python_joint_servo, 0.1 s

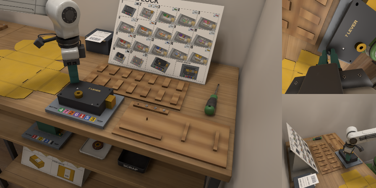R joints -81 69 112 97 -65 -72 25, 688 176 921, 0 0 -100, -75 -66 0, 13. Torso joints 609. Base. Camera 155 -299 1368, 74 31 -60, 41 -91 4
arm.servo_j([-1.412, 1.196, 1.957, 1.688, -1.135, -1.257, 0.434])
arm.gripper.move(0.013)
torso.move(0.609)
base.move(0.000, 0.000, 0.000)

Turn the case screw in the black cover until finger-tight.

arm.servo_j([-1.443, 1.131, 1.899, 1.691, -1.084, -1.330, -0.032])
